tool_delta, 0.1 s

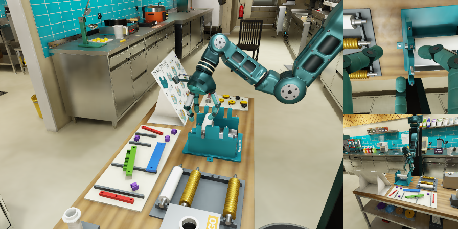R 89 411 777, -2 100 1, 77 1 63, 60, tips 0 -39 153, 33 19 153, -33 19 153. Base. Camera 603, -1 47 88, 100 3 0

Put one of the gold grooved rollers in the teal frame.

R448470503500499499501t500500500i500500500m500500500 B500500500
